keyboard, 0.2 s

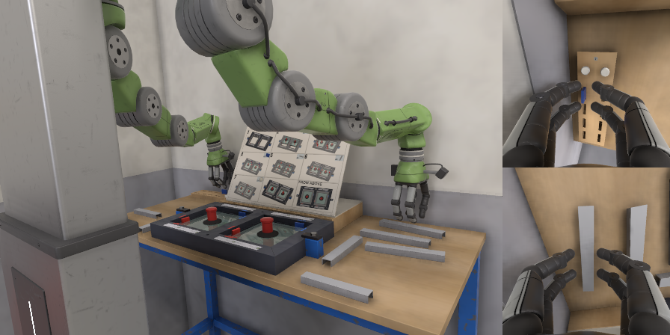R 415 304 915, 0 100 0, -75 1 -66, 32, tips 18 -24 147, 18 24 146, -18 24 147, -18 -24 147. L -130 285 1406, 15 98 15, -64 21 -74, 15, tips 18 15 146, 18 -15 147, -18 -15 147, -18 15 147. Base. Camera 351, -1 16 99, 100 7 0

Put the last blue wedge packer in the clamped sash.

R> x1 L> d1 f1 w2 q1 x1
